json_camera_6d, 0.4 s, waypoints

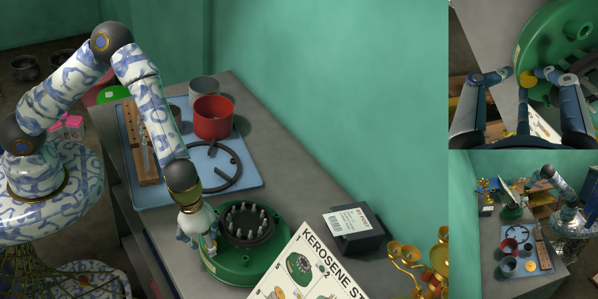R -47 239 1175, 19 73 65, 98 -12 -16, 40, tips 0 -28 147, 24 17 147, -23 13 146. Base. Camera 1052, 4 -74 -68
{"arm": {"position": [-0.047, 0.239, 1.175], "rotation": [0.037, -0.670, 0.741, 0.980, -0.119, -0.157], "gripper": 0.040, "thumb": [0.000, -0.028, 0.147], "index": [0.024, 0.017, 0.147], "middle": [-0.023, 0.013, 0.146]}, "base": [0.000, 0.000, 0.000]}

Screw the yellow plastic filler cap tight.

{"arm": {"position": [-0.042, 0.241, 1.172], "rotation": [-0.320, -0.647, 0.692, 0.940, -0.310, 0.145], "gripper": 0.041, "thumb": [0.000, -0.027, 0.147], "index": [0.026, 0.015, 0.146], "middle": [-0.024, 0.014, 0.146]}, "base": [0.000, 0.000, 0.000]}
